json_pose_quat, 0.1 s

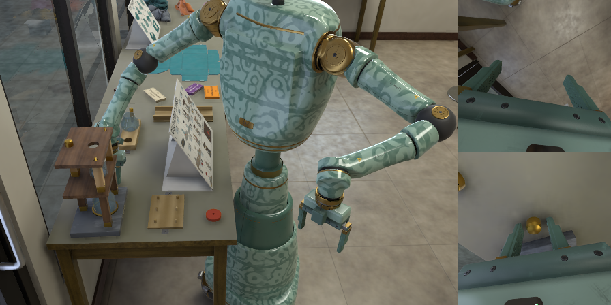R 442 -399 16, 15 14 -98, -64 77 1, 42. L 330 420 225, 0 0 -100, 0 100 0, 110. Base. Camera 1099 753 1051, -62 -53 -58, -67 74 3
{"right": {"position": [0.442, -0.399, 0.016], "rotation": [0.098, -0.340, 0.935, 0.041], "gripper": 0.042}, "left": {"position": [0.330, 0.420, 0.225], "rotation": [0.000, 0.000, -1.000, 0.000], "gripper": 0.110}, "base": [0.000, 0.000, 0.000]}

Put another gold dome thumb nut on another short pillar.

{"right": {"gripper": 0.002}, "left": {"position": [0.331, 0.421, 0.225]}}
